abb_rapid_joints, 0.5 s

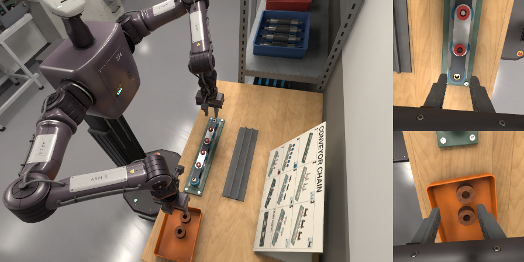R joints 105 66 -116 107 -77 2 39, 443 -338 113, 0 0 -100, 100 0 0, 54. L joints 108 27 -115 106 -70 11 78, 448 96 132, 0 0 -100, -100 -1 0, 34. Torso joints 802. Base. Camera 692 -545 944, -28 53 -80, 94 31 -12
T_ROB_R: MoveAbsJ [105.4,66.4,-115.7,106.6,-76.7,2.4,38.9], vmax, fine, tool0;
T_ROB_R: g_MoveTo 54.4;
T_ROB_L: MoveAbsJ [108.2,27.1,-115.3,106.2,-69.6,10.8,77.7], vmax, fine, tool0;
T_ROB_L: g_MoveTo 33.7;
Set_torso [801.9];
Set_base [0.0,0.0,0.0];

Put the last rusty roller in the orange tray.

T_ROB_R: MoveAbsJ [113.7,67.4,-120.0,109.7,-79.2,5.6,40.3], vmax, fine, tool0;
T_ROB_L: MoveAbsJ [108.6,27.2,-115.1,106.3,-69.9,11.2,77.7], vmax, fine, tool0;
Set_torso [798.1];
Set_base [0.1,0.2,0.0];
